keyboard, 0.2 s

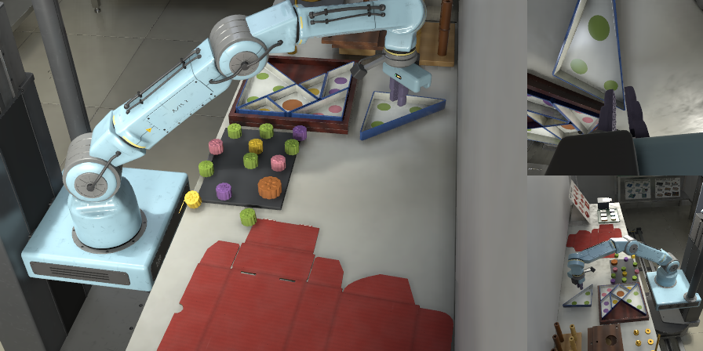R 231 867 1286, -1 100 0, 54 1 -84, 13. Camera 942, -4 64 77, 100 6 0

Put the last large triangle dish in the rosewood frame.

> d9 f10 s2 e4
